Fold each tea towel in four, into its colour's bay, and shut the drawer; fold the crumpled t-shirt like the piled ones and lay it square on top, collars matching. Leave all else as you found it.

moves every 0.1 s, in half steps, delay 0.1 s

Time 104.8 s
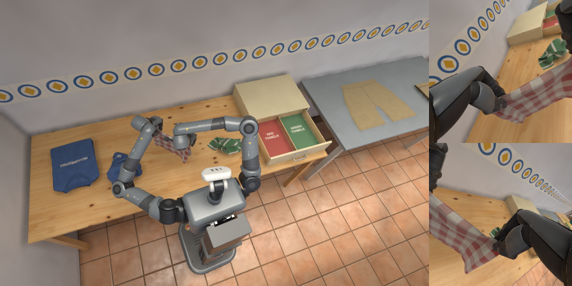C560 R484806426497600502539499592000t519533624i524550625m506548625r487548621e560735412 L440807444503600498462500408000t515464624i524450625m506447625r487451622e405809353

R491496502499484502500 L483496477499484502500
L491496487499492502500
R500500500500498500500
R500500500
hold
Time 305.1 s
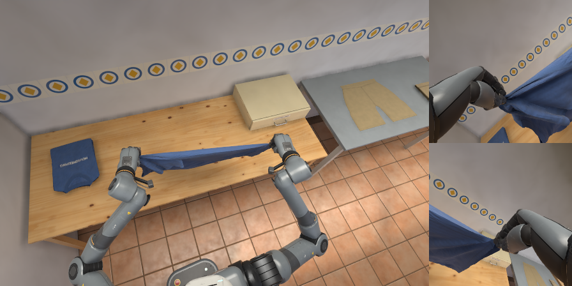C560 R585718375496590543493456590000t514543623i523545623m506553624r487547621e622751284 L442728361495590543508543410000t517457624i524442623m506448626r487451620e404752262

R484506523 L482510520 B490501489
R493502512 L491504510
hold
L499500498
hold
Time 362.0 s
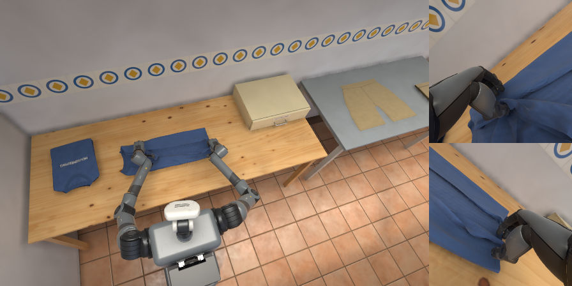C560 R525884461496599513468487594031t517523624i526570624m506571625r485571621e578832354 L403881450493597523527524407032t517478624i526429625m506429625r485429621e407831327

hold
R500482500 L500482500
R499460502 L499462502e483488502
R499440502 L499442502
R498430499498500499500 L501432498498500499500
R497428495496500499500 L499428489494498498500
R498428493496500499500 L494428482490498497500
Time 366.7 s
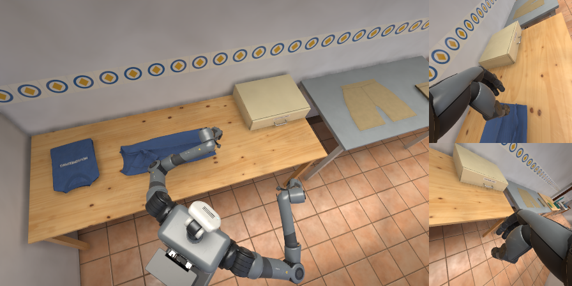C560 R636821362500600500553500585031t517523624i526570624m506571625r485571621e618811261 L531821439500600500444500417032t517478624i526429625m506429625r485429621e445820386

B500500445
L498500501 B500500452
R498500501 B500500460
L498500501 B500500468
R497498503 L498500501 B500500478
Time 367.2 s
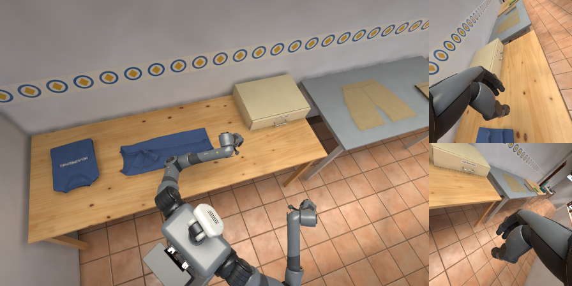C560 R648822334500600500568500573031t517523624i526570624m506571625r485571621e612811237 L560821430500600500430500429032t517478624i526429625m506429625r485429621e466820394

L496500501 B500500487
R499500504 L495500503 B501500495
B506500502
B516500508
B527501514
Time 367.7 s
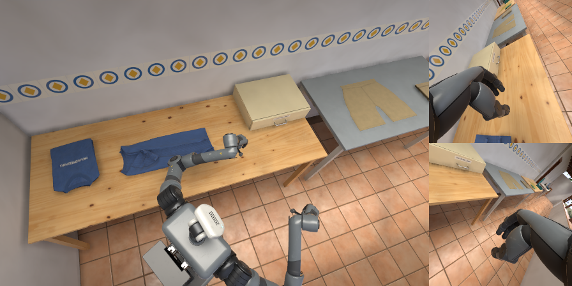C560 R650821331500600500570500571031t517523624i526570624m506571625r485571621e611811233 L564821429500600500427500431032t517478624i526429625m506429625r485429621e472820396

B537501518
B545501521
B553501522
R499500502 L499500502 B559502526
B563502529
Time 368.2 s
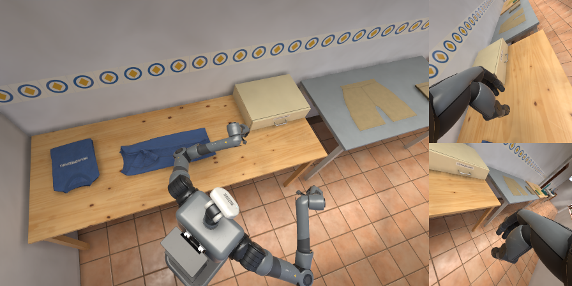C560 R662821359500600500565500576031t517523624i526570624m506571625r485571621e628811256 L570821451500600500433500426032t517478624i526429625m506429625r485429621e478820409

B565502530
B566502529
B565502529
B562502527
B558502525
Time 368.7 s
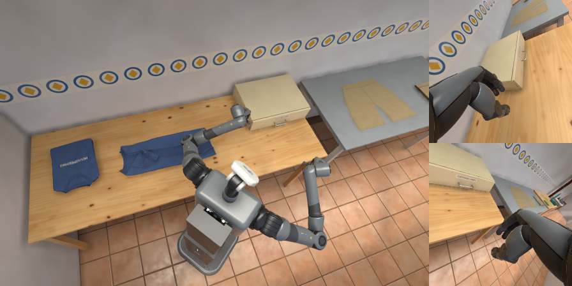C560 R676822404500600500556500583031t517523624i526570624m506571625r485571621e653811297 L573822484500600500442500419032t517478624i526429625m506429625r485429621e487820432

B551501522
B543501518
L500496494 B535501515
R498496493 B525501512
B514500505
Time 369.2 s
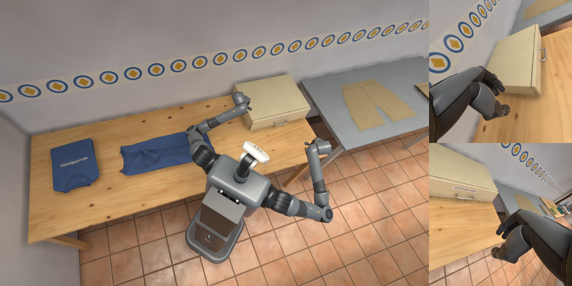C560 R683822436500600500549500587031t517523624i526570624m506571625r485571621e669811329 L575822507500600500448500415032t517478624i526429625m506429625r485429621e493820450

B505500502
L498496493 B500500506
B499500516
B500500527
R498500506 L497502505 B500500536
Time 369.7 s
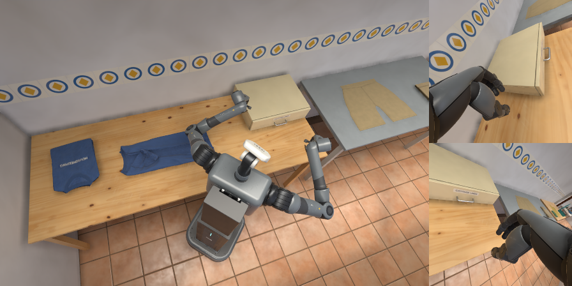C560 R681821440500600500547500588031t517523624i526570624m506571625r485571621e671811335 L571821509500600500450500413032t517478624i526429625m506429625r485429621e493820452

B500500543
R498500501 L496500501 B500500549
R497498497500498500500 B500500555
R498498499 B500500561
L498500499 B500500567
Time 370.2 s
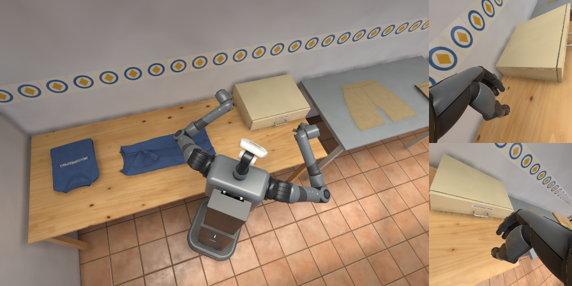C560 R663821463500600500530500595031t517523624i526570624m506571625r485571621e672811355 L542821511500600500466500406032t517478624i526429625m506429625r485429621e476820442

B500500572
R498500501 B500500576
B500500579
L499498498 B500500582
B500500584
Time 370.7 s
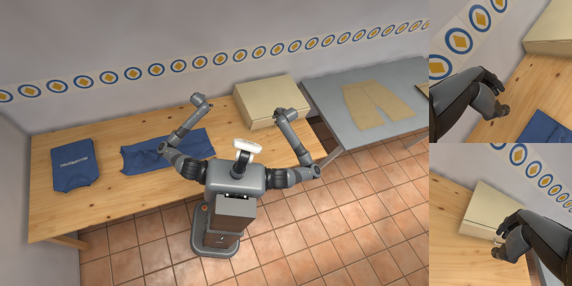C560 R627821491500600500502500600031t517523624i526570624m506571625r485571621e666811389 L497821504500600500494500400032t517478624i526429625m506429625r485429621e454820419

B500500584
B499500584
B499500582
B500500580
B500500577
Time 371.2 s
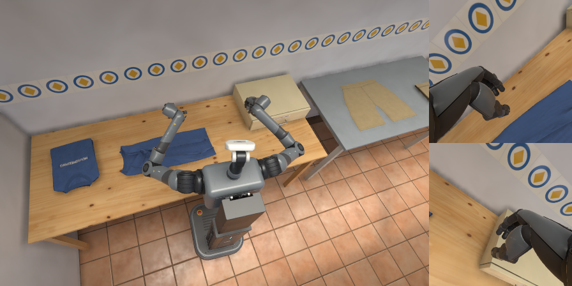C560 R580821508500600500472500596031t517523624i526570624m506571625r485571621e648811423 L452821481500600500524500403032t517478624i526429625m506429625r485429621e437820387

B500500573
B500500567
B500500561
L502500501 B500500555
B500500549
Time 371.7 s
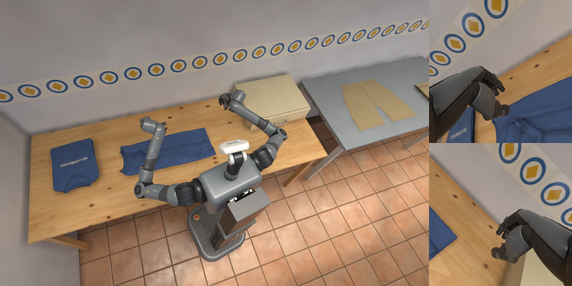C560 R538821511500600500448500586031t517523624i526570624m506571625r485571621e625811447 L422821453500600500548500412032t517478624i526429625m506429625r485429621e430820357

R502500501 B500500541
R504500501 B500500532
L504498501 B500500524
B500500515
R504500499 L503498503 B500501507
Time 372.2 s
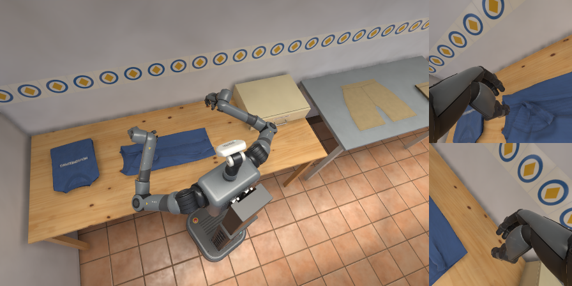C560 R518821509500600500438500578031t517523624i526570624m506571625r485571621e610811457 L410821436500600500559500419032t517478624i526429625m506429625r485429621e431820340

L501500502
R502500501
hold
hold
hold
R500504500500496500500t500499500i500501500r500501500 L520504501500498500500 B500500500
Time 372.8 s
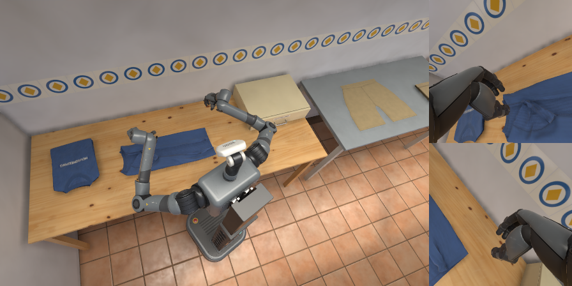C560 R517821509500600500437500578031t517523624i526570624m506571625r485571621e609811458 L410821435500600500559500420032t517478624i526429625m506429625r485429621e431820339

R500508500500490500500 L542508505500496500500
R502514501500484500500 L564514507500494500500
R501518498500482500500 L578518508500492500500
R501520498500480500500 L582520509500490500500
R499520498500480500500 L582520509500490500500
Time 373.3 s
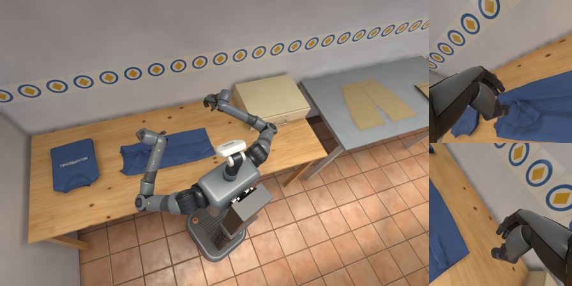C560 R517825508500600500428500570032t517522624i526571624m506571625r485571621e610811457 L424825437500600500564500423032t517478624i526429625m506429625r485429621e433824341

R499522498500480500500 L584522510500490500500
R497522497499478502500 L584524512500490500500
R499522498499478502500 L582524511500492500500
R499524498500480500500 L582524511501492498500
R497524497500480500500 L582524511501490498500
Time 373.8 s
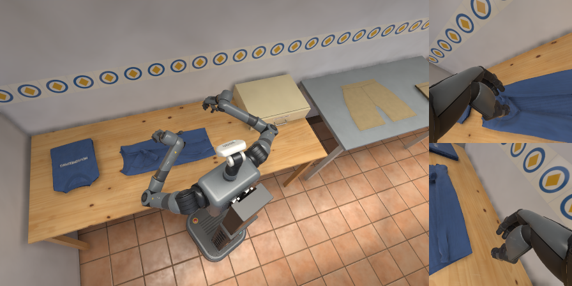C560 R517831508500600500416500554032t517522624i526571624m506571625r485571621e612813455 L447831440499600500571501429032t517478624i526429625m506429625r485429621e439829348

R497524497500480500500 L581526513500490500500e526510536
R497526495500478500500 L581526513498488499500
R497528495500476500500 L579526513498486499500
R495526495502476501500 L583526516500486500500e507484545
R496526493500476500500 L585526516501486498500e458428555
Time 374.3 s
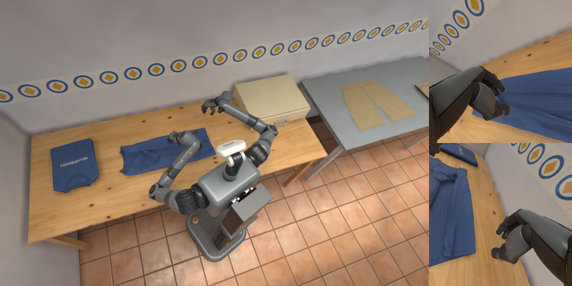C560 R516838507500600500406500535032t517522624i526571624m506571625r485571621e612814454 L469838443500600500578500438032t517478624i526429625m506429625r485429621e448833358

R494528492500474500500 L579528515501484498500e447398567
R492528492499474502500 L575530514501484498500e472404573
R492530490500474500500 L577532514501484498500e503422575
R494530490500474500500 L581530515499484498500e526440575
R496532491500476500500 L579532515499484498500e542458569
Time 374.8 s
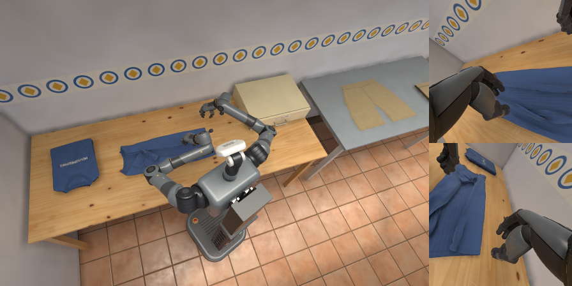C560 R514846505500600500401500512032t517522624i526571624m506571625r485571621e610815454 L491846447499600500587501450032t517478624i526429625m506429625r485429621e442812375

R494536490500476500500 L577534514501484498500e552474561
R492536490500474500500 L573536515500484500500e560486553
R494538492500476500500 L570538517500484500500e564488548
R494542492499480502500 L570544517501488498500e563482544
R494548492499484502500 L568548516501490498500e563476542
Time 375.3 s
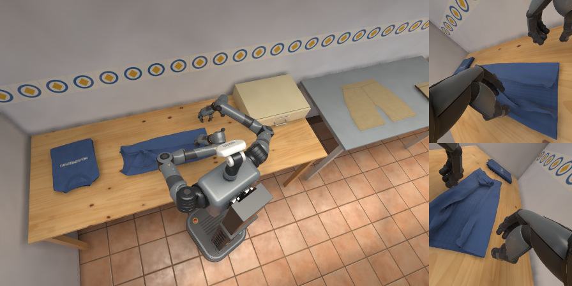C560 R512856502500600500401500489032t517522624i526571624m506571625r485571621e607818455 L511856451499600500593500463032t517478624i526429625m506429625r485429621e457805392

R496552493499486502500 L564554515502490501500e570468541
R496554493499486502500 L558556515502490501500e571470536
R495546495502488501500 L546548512500492500500e564486523
R495534495500492500500 L535536509501494498500
R499518498500496500500 L518520503501496498500
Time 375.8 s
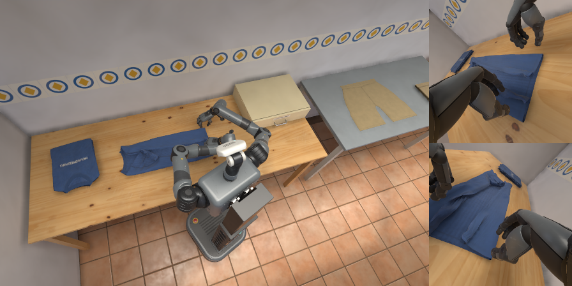C560 R511869501499600500403499477032t517522624i526571624m506571625r485571621e603822454 L526870455499600500596501472032t517478624i526429625m506429625r485429621e475799401

hold
L498500499
hold
R500500500 L500500500
R500510500e500510500 L500510500e500510500
R498526499e500528500 L500526500e500526500
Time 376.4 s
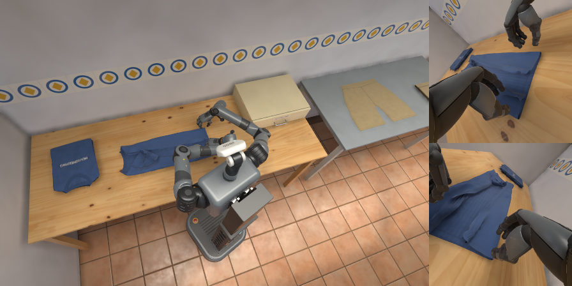C560 R511870501499600500403499476032t517522624i526571624m506571625r485571621e603822453 L527871455499600500596501473032t517478624i526429625m506429625r485429621e478800401

R498540499e500542500 L500540500e500540500
R500546500e500546500 L500546500e500546500
R500544500e500544500 L500544500e500544500
R500534500e500538500 L500534500e498538499
R500516500 L500516500
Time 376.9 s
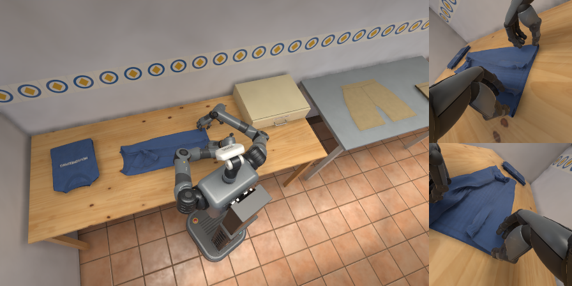C560 R511881501499600499403499476032t517522624i526571624m506571625r485571621e602832453 L527882455499600500596501473032t517478624i526429625m506429625r485429621e478810401

hold
hold
hold
hold
R500502500 L500502500
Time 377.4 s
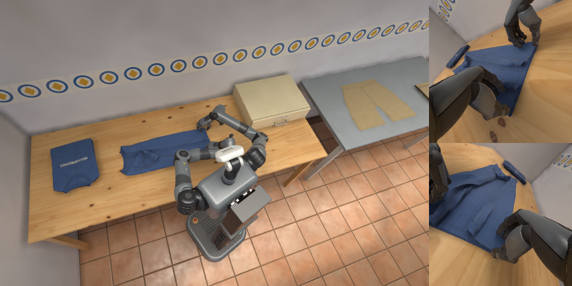C560 R511883501499600500403499476032t517522624i526571624m506571625r485571621e602835453 L527884455499600500596501473032t517478624i526429625m506429625r485429621e478812401

R501518498 L502518499
R501538496 L504538499
R501538496 L504538501
R502522501 L502522501
R500512500m500501500
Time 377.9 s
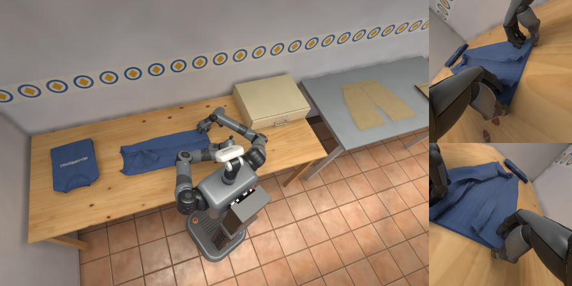C560 R511889500499600500403499476032t517522624i526571624m506570624r485571621e602836452 L528889455499600500596501473032t517477624i526429624m506429624r485429621e480815401

hold
R501510502i500500501
Ri500501501m500502501
R502508501 L500508500
L500506500
Rm500502501
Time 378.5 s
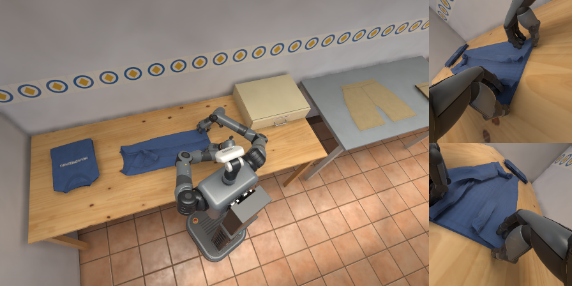C560 R511889500498600500403498476032t517522624i526570625m506570624r485572621e602837452 L528889455499600501596501473032t517477624i526429624m506429624r485429621e481815401

Lm500500501
Li500500501
Ri500502501r500499500 Lt499501500
Rm500503502
hold
Rt500501500i500499500m500502501r500499500 Li500502500
Rt500505500i499493500m500495500r500495500 Lt500495500i499507499m500505500r500505500
hold
R501508502t500505500i499493499m500495500r500495500 Li499507500m500505500r500505500
Rt500504500i499492499m500495500r500495500 Lt500496500i499506500m500505500r500505500
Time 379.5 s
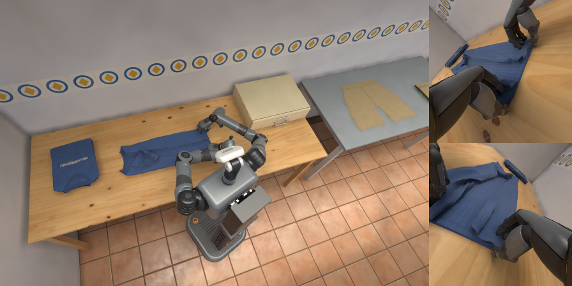C560 R510888500498600500403498476025t517526624i525567625m506568625r486567621e602837452 L528889455499600501596502473026t516475624i525433625m506432625r486432621e481815401

Rt500504500i499493499m500495500r500495500 Lt500496500i499506500m500505500r500505500
R504508501t500504500m500495500r500495500 Lt500496500i499507499m500505500r500505500
Rt500505500i499494500m500495500r500495500 Lt500495500i499507499m500505500r500505500
Rt500505500m500495500r500495500 Lt500495500i499507499m500505500r500505500
Rt500505500i499494500m500495500r500495500 Lt500495500m500505500r500505500
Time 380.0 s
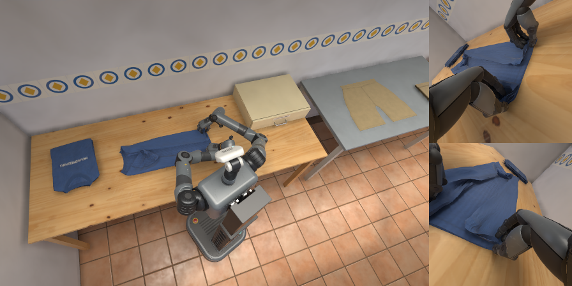C560 R510889500498600500403498475013t517531624i525560625m506561624r486560621e602837452 L528889455499600501596502473014t517470624i525440625m506439624r486439621e480815401

R503510503t500506500i499493499m500495500r500495500 Lt500494500i499506500m500505500r500505500
Rt500506500i499492499m500495500r500495500 Lt500494500i499506500m500505500r500505500
Rt500507500i499494500m500495500r500495500 Lt500493500i499506500m500505500r500505500
Rt500507499i500499499m500494500r500495500 L502508501t500492499i500502499m500505500r500505500
Rt500509499i500500499m500496500r500495500 Lt500491499m500506500r500506500
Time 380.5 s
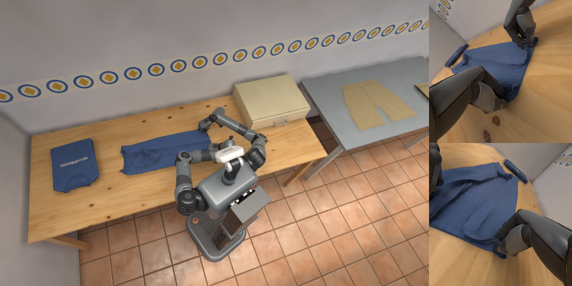C560 R510888500498600500403498475003t517536625i524554626m506555625r487552621e601837452 L528889455499600501596501473004t516465625i524445626m506444625r487447621e480815401

R504508501t501512496i499492497m500496498 L502508501t500494499m500506499
Rt503527490i499484494m500493496 Lt501489497i499508498m500503498
R503510503t505539481i498477489m500488494 L502506501t503476490i499517495m500507496
Rt506541479i498476488m500488494 Lt505464482i498523490m500510494
Lt506464480i498525488m500510494
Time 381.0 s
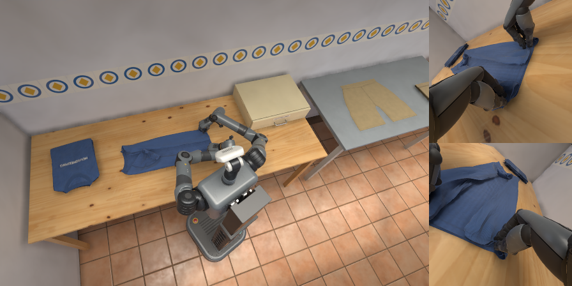C560 R511888500498600500403498475000t515538625i524551625m506553624r487548621e602837452 L528889455499600500596501473000t516459624i524446626m506448624r487453621e480815401

L499506502t506470483m500509495
hold
hold
R500494500 L498492499
R498478499 L494478498
R492462498501500498500 L488462497
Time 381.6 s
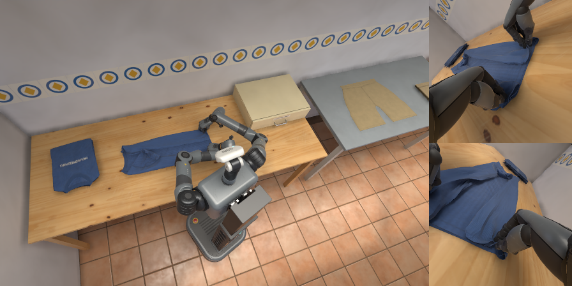C560 R511888500499600500403499475000t514540624i524549624m506553625r487548621e602836452 L528889455499600500596501473000t515453622i524448625m506449624r487453621e480815401

R487450494 L485452494e475464508
R480448490499502502500 L479450492501500502500e473448509
R476450489497504503500 L473452491501500504500e475442510
R472454490497504505500 L470454488500500506500e474444505
R466456489498504506500 L464456486500500506500t504482491i499514493m500506497r500496500e469452500
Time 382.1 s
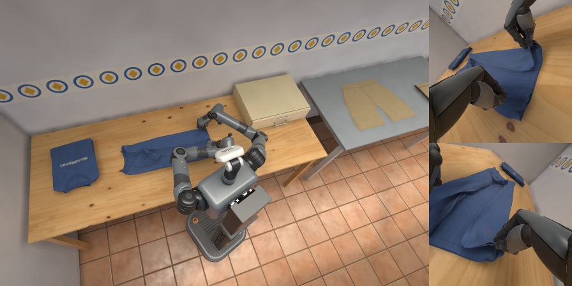C560 R507876498498600499403498477000t514540624i524548624m506553625r487548621e601834454 L523877454498600501596502473000t515453622i524449625m506449624r487453621e473805403

R458460487498504506500 L459458485500500506500e468446498
R455462484498504506500 L457462484501500504500t505480491i499515493e468446496
R460470485498502506500 L460470485501500504500t505478489i499517492m500507496e469460492
R468480489501502504500 L468480487t503484492i499513494m500505498e479468494
R483492493 L483490493t502493496i499508497m500502499e490478499
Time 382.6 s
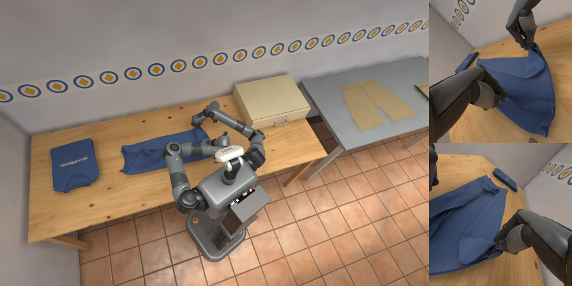C560 R496866495493600498402493480000t514540624i524548624m506553625r487548621e596833457 L512866450493600502596507473000t516453622i524447625m506449624r487449621e464791402

R494496498499500502500 L494496498499500502500t501499498i500504498m500501500
Lt500503500i500502500m500499501
Lt500503500
Li500501500m500498501
hold
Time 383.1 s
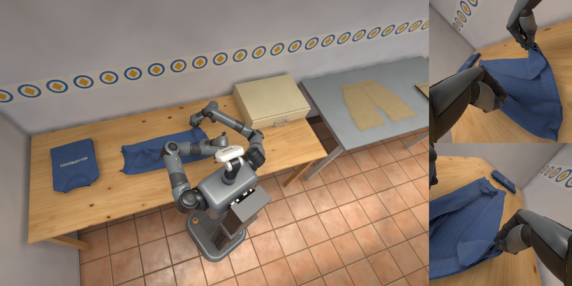C560 R494864494491600498402491480000t514540624i524548624m506553625r487548621e595834457 L510865449492600502596508473000t516456622i524447626m506449625r487449621e463788401

R501502498 L500502500m500499500
L502502499
hold
Lm500501500
Lt500499500i500501500
hold
L504504501t500502500i500499500m500499500r500497500
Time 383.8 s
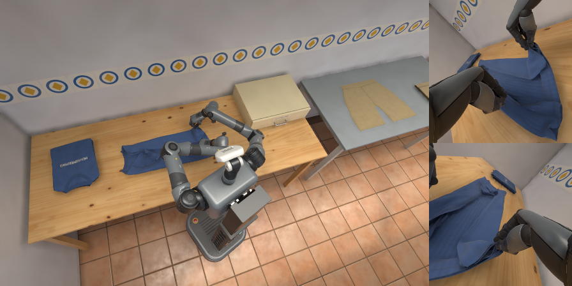C560 R494865494491600498402491480000t514540624i524548624m506553625r487548621e595834457 L510865449492600502596508473000t515458622i524447626m506447625r487449621e463789401

L511510505t500512501i501489501m500490501r499488501
L521520508t500523501i502481501m500480500r499483501
L528528512501500498500t501524501i502477501m500478500r498481500
L532534513i502483499m500485499r499489499
L532536513499498498500t501507500i501489498r499491499
